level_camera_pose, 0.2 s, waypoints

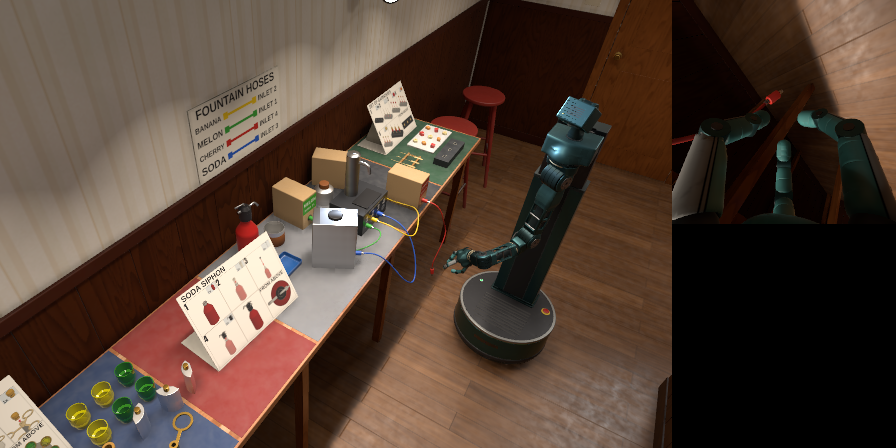R 647 1693 1725, -47 83 29, -9 28 -96, 39, tips 0 -28 153, 24 14 152, -24 14 153. Base. Camera 2286, 3 64 77, 100 -4 0
R662923681453583529491528404039t500500500i500500500m500500500 B500500500

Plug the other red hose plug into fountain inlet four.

R662928681453583529491528404039
